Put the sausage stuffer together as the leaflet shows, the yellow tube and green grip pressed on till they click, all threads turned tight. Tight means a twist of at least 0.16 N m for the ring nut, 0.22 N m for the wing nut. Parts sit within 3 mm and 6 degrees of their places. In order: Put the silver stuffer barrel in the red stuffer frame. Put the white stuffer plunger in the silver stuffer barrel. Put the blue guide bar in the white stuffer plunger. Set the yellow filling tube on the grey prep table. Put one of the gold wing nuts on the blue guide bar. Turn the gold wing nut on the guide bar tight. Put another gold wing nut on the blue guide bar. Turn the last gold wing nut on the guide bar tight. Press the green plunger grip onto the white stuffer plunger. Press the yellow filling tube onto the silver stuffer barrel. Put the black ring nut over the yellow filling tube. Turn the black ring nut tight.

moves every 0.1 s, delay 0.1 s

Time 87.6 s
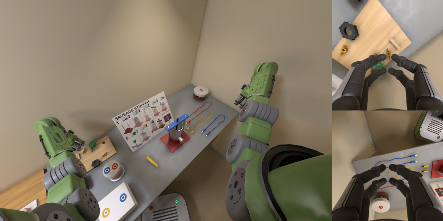C548 R631631385500600500412500452006t518489646i518511647m482511646r482489646e590578319 L356675332500600500401500512013t519516646i518487645m482487646r482512646e410612277

hold
hold
L501508498
L501517498501498500500e499501501
L501524498501496499500e499501501
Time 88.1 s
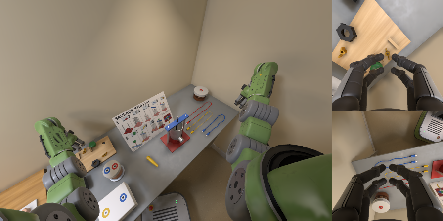C548 R631631385500600500412500452006t518489646i518511647m482511646r482489646e590578320 L355677332500600500401500514016t519516647i518484646m482484647r482516647e410613277

L500525498501496500500e499503501
L500524498500498500500
L500519499
L500516499
L501514499t500497500i500502500m500503500r500497500
